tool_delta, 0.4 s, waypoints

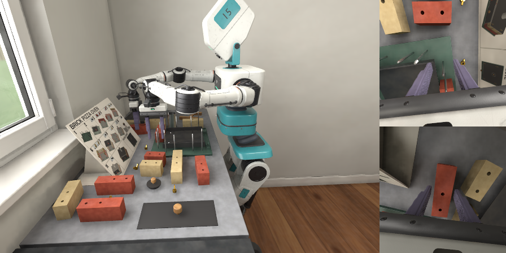R -346 467 1200, 0 100 0, -16 0 99, 59. L -186 431 952, 0 100 0, -100 0 -2, 55. Base. Camera 521, -1 37 93, 100 3 0

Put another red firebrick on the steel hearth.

R500500500500500500445 L500500500
